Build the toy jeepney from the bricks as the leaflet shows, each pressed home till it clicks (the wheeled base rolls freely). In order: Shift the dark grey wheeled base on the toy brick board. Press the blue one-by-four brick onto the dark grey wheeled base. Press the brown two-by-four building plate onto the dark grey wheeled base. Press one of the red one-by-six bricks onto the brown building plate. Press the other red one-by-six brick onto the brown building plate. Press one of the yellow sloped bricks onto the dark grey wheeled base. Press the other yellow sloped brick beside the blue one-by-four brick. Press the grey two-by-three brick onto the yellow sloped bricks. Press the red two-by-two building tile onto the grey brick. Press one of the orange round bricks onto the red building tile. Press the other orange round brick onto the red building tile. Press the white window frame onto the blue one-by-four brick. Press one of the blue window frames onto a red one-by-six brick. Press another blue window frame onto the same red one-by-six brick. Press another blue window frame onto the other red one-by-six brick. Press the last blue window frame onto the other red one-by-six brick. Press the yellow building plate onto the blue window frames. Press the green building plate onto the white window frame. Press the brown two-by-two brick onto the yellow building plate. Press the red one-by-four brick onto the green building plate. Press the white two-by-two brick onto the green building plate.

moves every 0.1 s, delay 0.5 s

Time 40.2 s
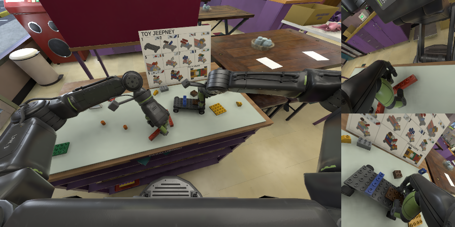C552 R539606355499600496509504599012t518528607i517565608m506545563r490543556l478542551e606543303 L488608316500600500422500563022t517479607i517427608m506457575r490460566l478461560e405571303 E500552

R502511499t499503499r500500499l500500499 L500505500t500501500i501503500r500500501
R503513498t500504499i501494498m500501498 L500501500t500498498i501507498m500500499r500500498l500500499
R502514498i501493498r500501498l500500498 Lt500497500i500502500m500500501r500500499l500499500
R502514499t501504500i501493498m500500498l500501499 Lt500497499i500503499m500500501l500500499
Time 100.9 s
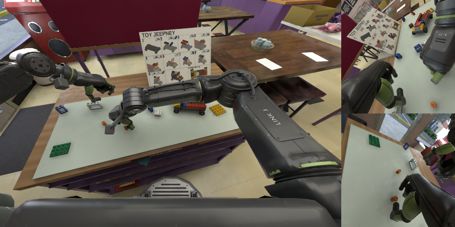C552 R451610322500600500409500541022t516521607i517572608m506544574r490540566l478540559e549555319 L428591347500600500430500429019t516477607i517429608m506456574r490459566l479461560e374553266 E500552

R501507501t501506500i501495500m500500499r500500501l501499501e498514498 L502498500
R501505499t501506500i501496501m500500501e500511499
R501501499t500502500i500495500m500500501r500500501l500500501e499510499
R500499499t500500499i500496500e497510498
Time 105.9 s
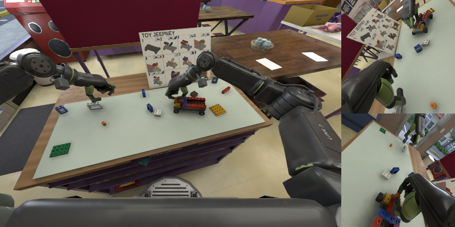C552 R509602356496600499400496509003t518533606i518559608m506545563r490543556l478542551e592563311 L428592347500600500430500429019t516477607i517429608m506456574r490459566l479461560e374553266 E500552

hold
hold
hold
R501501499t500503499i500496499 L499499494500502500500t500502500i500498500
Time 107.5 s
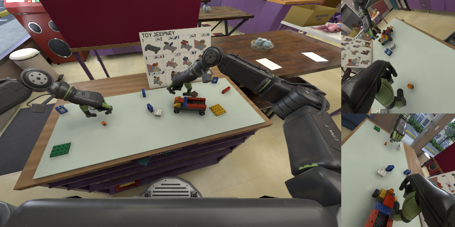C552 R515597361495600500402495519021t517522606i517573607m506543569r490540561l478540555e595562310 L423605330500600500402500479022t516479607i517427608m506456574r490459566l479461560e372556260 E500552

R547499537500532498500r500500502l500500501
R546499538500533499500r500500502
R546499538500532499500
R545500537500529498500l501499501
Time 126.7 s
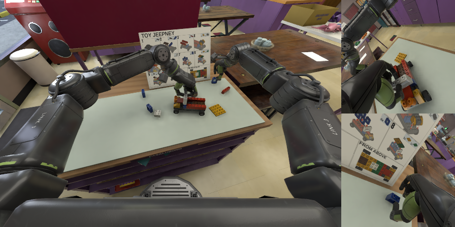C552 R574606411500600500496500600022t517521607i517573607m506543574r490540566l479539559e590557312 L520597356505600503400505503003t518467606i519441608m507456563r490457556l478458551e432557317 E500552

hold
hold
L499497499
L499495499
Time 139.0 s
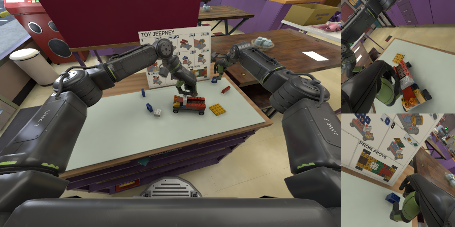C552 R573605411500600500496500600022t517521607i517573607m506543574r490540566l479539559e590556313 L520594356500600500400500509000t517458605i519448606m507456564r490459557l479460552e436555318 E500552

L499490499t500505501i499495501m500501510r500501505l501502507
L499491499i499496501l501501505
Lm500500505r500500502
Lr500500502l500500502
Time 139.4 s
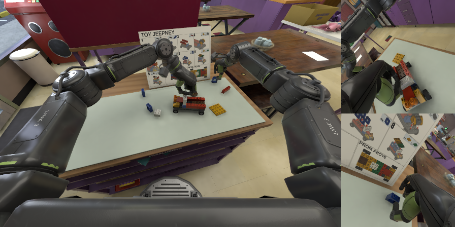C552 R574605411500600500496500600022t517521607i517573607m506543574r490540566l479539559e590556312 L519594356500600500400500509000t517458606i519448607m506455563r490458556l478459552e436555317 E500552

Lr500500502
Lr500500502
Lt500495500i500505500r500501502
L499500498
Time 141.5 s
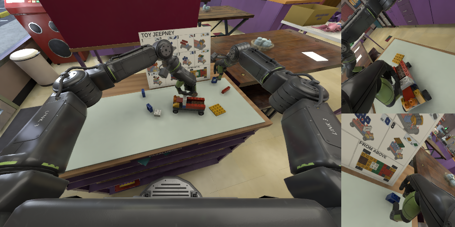C552 R573606411500600500496500600022t517521607i517573607m506543574r490540566l479539559e590557313 L519595356500600500400500509000t517459605i519449606m507456565r490459558l479459553e436555318 E500552

hold
Lr500499500
Lt502489493i502509494
hold
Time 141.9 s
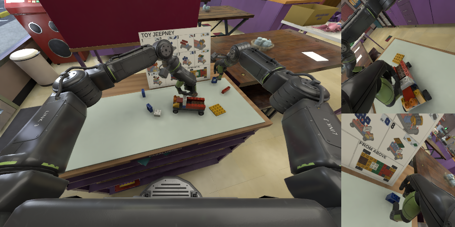C552 R574605411500600500496500600022t517521607i517573607m506543574r490540566l479539559e590557312 L519595356500600500400500509000t517459605i520449606m507455563r490458556l478458551e436555317 E500552

Lt502490493i502508494r500500499
L499498499t502492494i502507495
L499495500t501497497i501502498m500500502r500501502l500501501
L499492500t501503500i500495501m500501504r500501504l501502505
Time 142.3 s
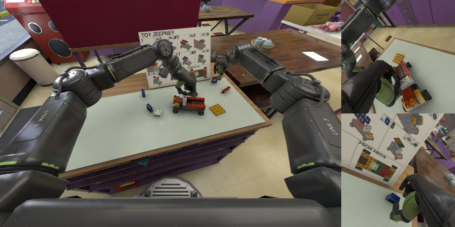C552 R573605411500600500496500600022t517521607i517573607m506543574r490540566l479539559e590557312 L519595356500600500400500509000t517459605i520449607m507455563r490457556l478458551e435555317 E500552

L499491499t500507501i499492502m499501510r500502509l501502508
L499492499
L499495499t500504501m500500506r500501505
Lr500500502l500500502
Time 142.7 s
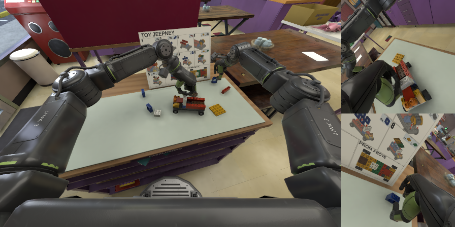C552 R574605411500600500496500600022t517521607i517573607m506543574r490540566l479539559e590557312 L519595356500600500400500509000t517459605i519449606m507455563r490457556l478458551e435555317 E500552

Lt500499500m500500501
Lm500500501r500500501
Lt500496500i500503500
hold
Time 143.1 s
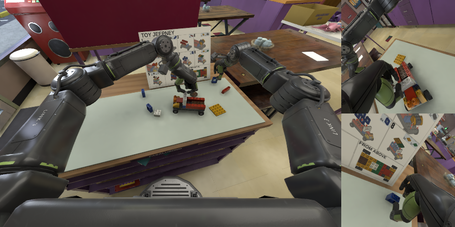C552 R573605411500600500496500600022t517521607i517573607m506543574r490540566l479539559e590557312 L519592356500600500400500509002t517465606i519441608m506457573r490459565l479461558e436554317 E500552

L499501499
L499505499i500503500
L498509498
L497513498t500498501i501503500
L496515498t500497500
L496516498i500500499
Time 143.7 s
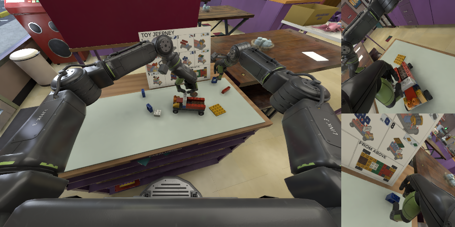C552 R574605411500600500496500600022t517521607i517573607m506543574r490540566l479539559e590557312 L519592356500600500400500509000t517462606i518443608m507457574r490459566l478461560e436554317 E500552

L496519497500500501500
Li500499500
L498514497i500498501
L500505498t500506504i500499501
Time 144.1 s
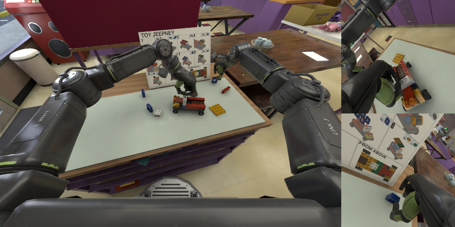C552 R574605411500600500496500600022t517521607i517573607m506543574r490540566l479539559e590557312 L519595356501600500400501509000t517460605i519444609m507457574r490459566l478461560e435556317 E500552

L501498499t500501502i500504499m500500498r500500498l501500498
L501497499t501497499i501509496m500500497r500500497
Lt501493497i502511494m500500497r500500497l501500497
Li502509496m500500497r500500497
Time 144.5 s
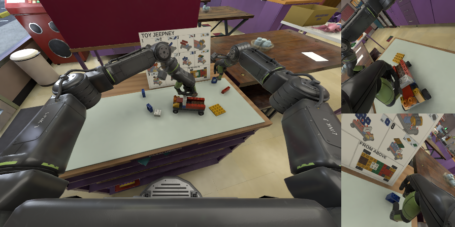C552 R574605411500600500496500600022t517521607i517573607m506543574r490540566l479539559e590557313 L519596357502600501400502508000t518456602i519443606m507457574r490459566l478461560e434557318 E500552

Lt500497499i501505498m500500497r500500497l501500497
L499498498t500499500i500503499l500500498
L499495499t500500501i499501500m499500500r500499500l501500500
L500491499t499503502i499499501m500500502r500500502l500500503e502491501
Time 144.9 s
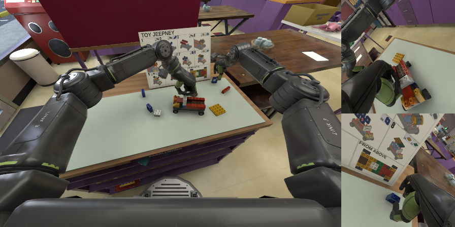C552 R573606411500600500496500600022t517521607i517573607m506543574r490540566l479539559e590557312 L519596356500600500400500509000t518457603i519445606m507457572r490459564l479461558e435556317 E500552

L500489499t499505502i499497501m500501504r500500504e501492500
L499491499r500499503l500500503
L499495499t500503501m500500502r500500502l500500502
Lm500499502r500500502
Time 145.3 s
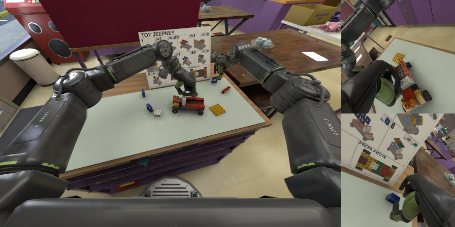C552 R574605411500600500496500600022t517521607i517573607m506543574r490540566l479539559e590556312 L519595356500600501400500509000t518457604i519447606m507457569r490460561l479461555e435556317 E500552

L499498499l500500501
hold
hold
hold
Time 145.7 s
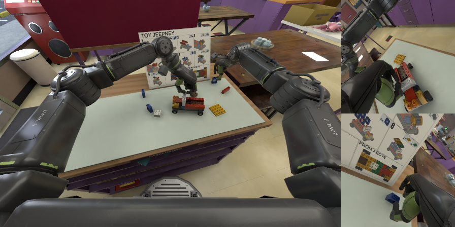C552 R574606411500600500496500600022t517521607i517573607m506543574r490540566l479539559e590557312 L519592356500600501400500509000t517462606i519444608m506457572r490459565l479461558e435554317 E500552

L494494501t500512500i499488500
L486491504500499500500t499513500i498484500
L473495510500497500500t499513500
L461503514500495500500t499507500
L450508518500492500500t500504500e469506492
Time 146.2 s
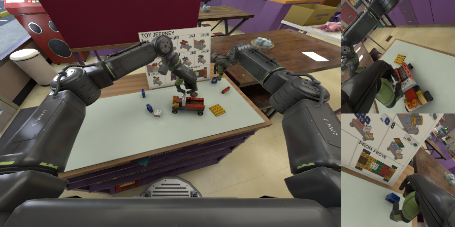C552 R574606411500600500496500600022t517521607i517573607m506543574r490540566l479539559e590557312 L519592356500600501400500509000t517463606i518443608m507457574r490459566l479461560e435554317 E500552

L443510521500491500500e467504490
L440511522500490500500e469505489
L441511522500489500500e473506489
L444511521500490500500e479506491
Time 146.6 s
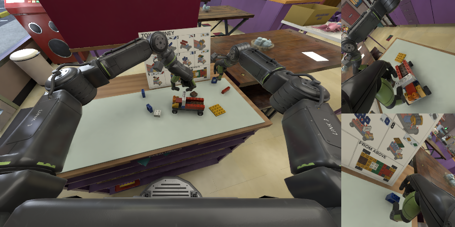C552 R573606411500600500496500600022t517521607i517573607m506543574r490540566l479539559e590557312 L513590359500600501400500507017t517475606i517429608m507456574r490459566l479461560e431553317 E500552

L448511520500492500500e485507492
L457511516500494500500e490505494
L467512512500495500500
L481514507500497501500
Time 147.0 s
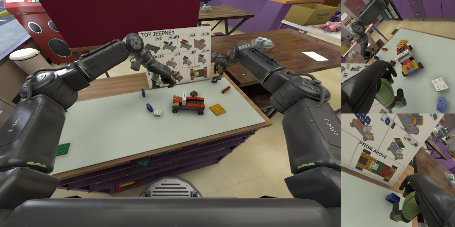C552 R574605411500600500496500600022t517521607i517573607m506543574r490540566l479539559e590556312 L489594368500600501400500493022t517479606i517427608m507456574r490459566l479461560e417555312 E500552

L493514502500498501500
L499508499
L500502499501500500500
L500499499
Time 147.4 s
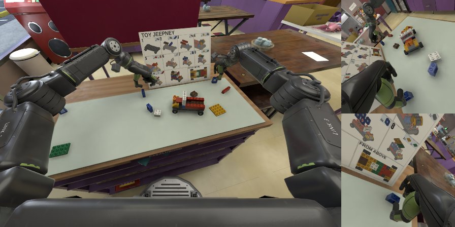C552 R574605411500600500496500600022t517521607i517573607m506543574r490540566l479539559e591557312 L467600376501600500402501481022t517479606i517427608m507456574r490459566l479461560e409558308 E500552

hold
hold
hold
hold
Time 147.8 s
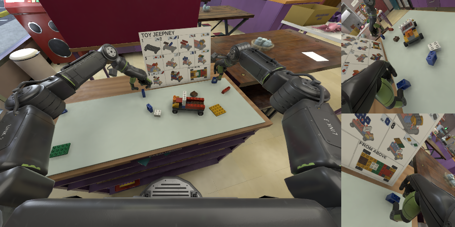C552 R574606411500600500496500600022t517521607i517573607m506543574r490540566l479539559e591557312 L462605378500600500403500477022t517479606i517427608m507456574r490459566l479461560e408560307 E500552

L501498499
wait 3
L501505499500499500500t501488500i502512500
L501511500t500497500i500502499
L500512500t500496499i500504498m500500498r500500498l500500498
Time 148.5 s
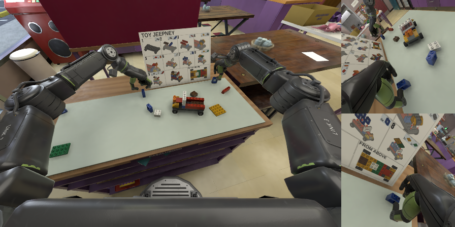C552 R574606411500600500496500600022t517521607i517573607m506543574r490540566l479539559e591557312 L462605378500600501403500477022t517479606i517427608m507456574r490459566l479461560e408560307 E500552

L500508500t500496500i500505500m499500500r500501500l501500500
L500504499t500493500i500504501m500500501l500500501
L500502498t500498500i500504501r500500501l500500501
Lt500499500i500503500
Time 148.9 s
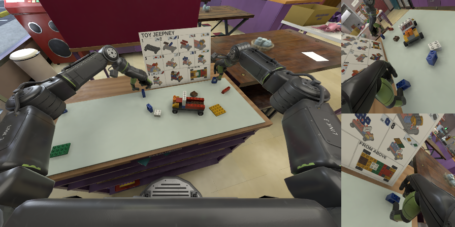C552 R574605411500600500496500600022t517521607i517573607m506543574r490540566l479539559e591557312 L462607378500600500403500477014t517474607i517433608m507456574r490459566l479461560e408561307 E500552

L500499499
Lt500498500
Lt501500499i501502499m500500499
Lt501497498i501505498m500500497r500500498l500500498
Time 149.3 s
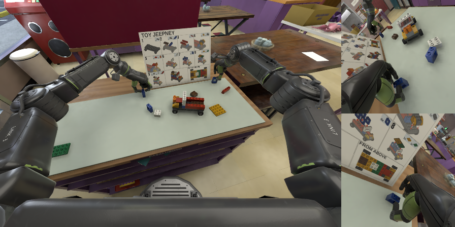C552 R574606411500600500496500600022t517521607i517573607m506543574r490540566l479539559e591557312 L462610379500600500403500477007t517468606i518436608m506457574r490460566l479461560e409563307 E500552

Lt501495497i501507497r500500497l501500497
L500497499t500495498m500500497
L500489499t500495498m500500497r500500497l501499497
L500478499500499500500i501505498m500500497r500500497
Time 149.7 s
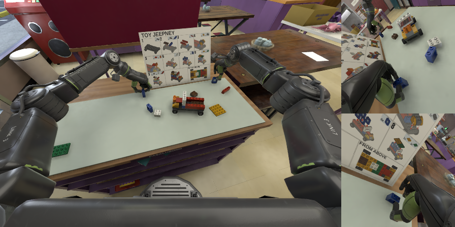C552 R574606411500600500496500600022t517521607i517573607m506543574r490540566l479539559e591557312 L462611379500600501403500477005t517468606i518439608m507457574r490460566l479461560e409563307 E500552

L500466499500495500500t500495498i501506498m500500497l500500498
L501456499500490500500m500500497r500500497l500500498e493476498
L505448497500485500500
L513446495500480500500m500500497r499500497l500499498
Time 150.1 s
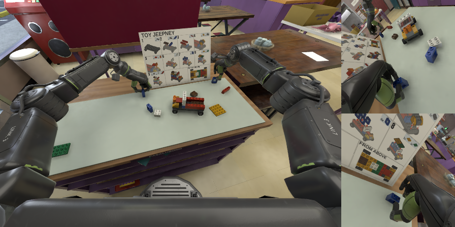C552 R574606411500600500496500600022t517521607i517573607m506543574r490540566l479539559e591557312 L462610379500600500403500477003t518467605i518441607m507456571r490460563l479461557e409563307 E500552

L531461490500477500500
L548479485500476499500
L557492482500475499500m500499498r500499499l500499498
L559497482500474499500e524480511
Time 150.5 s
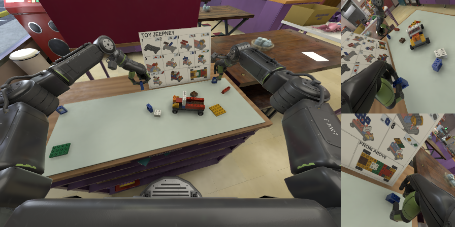C552 R574606411500600500496500600022t517521607i517573607m506543574r490540566l479539559e591557312 L463594379500600501406500466003t517466606i518441608m507456567r491460560l479460554e407556306 E500552

L560499482500473499500
L559499482500473500500m500499499r500499499
L559499482501474500500
L558500482501475499500
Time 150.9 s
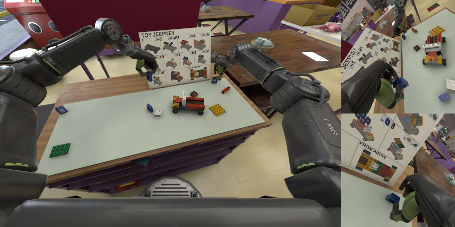C552 R574605411500600500496500600022t517521607i517573607m506543574r490540566l479539559e591557312 L478580374500600501423501436003t517466606i518441608m507456565r490460558l478459553e406546306 E500552

L553506483500478499500r500498499e560492509
L545513486500481499500e555497505
L528522491501485500500
L511529495501490500500
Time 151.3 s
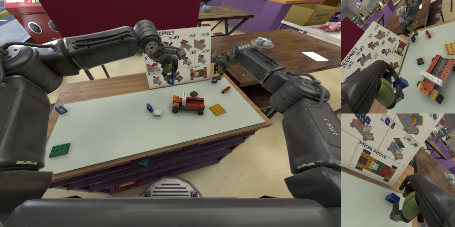C552 R574605411500600500496500600022t517521607i517573607m506543574r490540566l479539559e590557312 L505580367500600502454501411003t517466606i518441608m507455563r490459557l478458551e420537312 E500552

L501526498500494499500
L499518499
L499508499
hold
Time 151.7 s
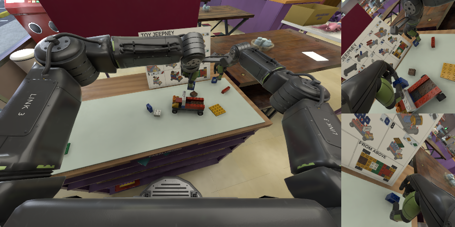C552 R573606411500600500496500600022t517521607i517573607m506543574r490540566l479539559e590557312 L526584361500600502483502401004t517466606i518441608m507455563r490457556l478458551e445534316 E500552

hold
hold
hold
L499499499
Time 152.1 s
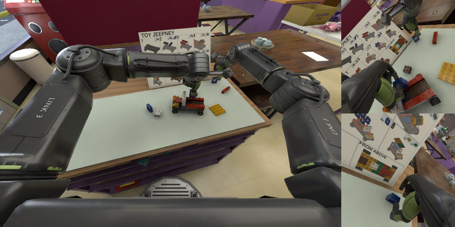C552 R573606411500600500496500600022t517521607i517573607m506543574r490540566l479539559e590557312 L528595360500600503491503400004t517466606i518441608m507455563r490457556l478458551e450540317 E500552

L498499499
hold
hold
L499499499
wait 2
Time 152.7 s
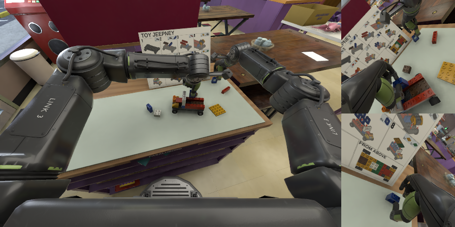C552 R573606411500600500496500600022t517521607i517573607m506543574r490540566l479539559e590557312 L528595360500600503491503400004t517466606i518441608m507455563r490457556l478458551e450540317 E500552

L499501500503499501500
L500502500506497501500
L500502499
L500502499
L499502500
L499502499
hold
